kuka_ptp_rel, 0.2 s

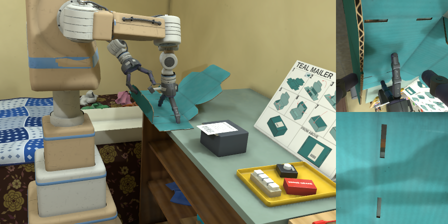R joints 87 -8 -109 68 -70 0 75, 403 -35 816, 6 1 -100, -2 100 0, 126, tips 0 -102 126, 0 102 128. L joints 79 60 -113 131 -13 -23 -40, 352 139 895, 40 -65 -65, 92 26 31, 80, tips 0 46 146, 0 -50 146. Torso joints 500. Base. Camera -111 -1331 1336, 35 87 -34, 94 -35 5

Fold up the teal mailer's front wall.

L: PTP_REL {A1 5.93, A2 -7.80, A3 0.02, A4 -3.51, A5 -10.19, A6 -2.19, A7 8.67}
L: GRIP(63.0)
L: SET_index({index_x 0.0, index_y 1.4, index_z -0.1})
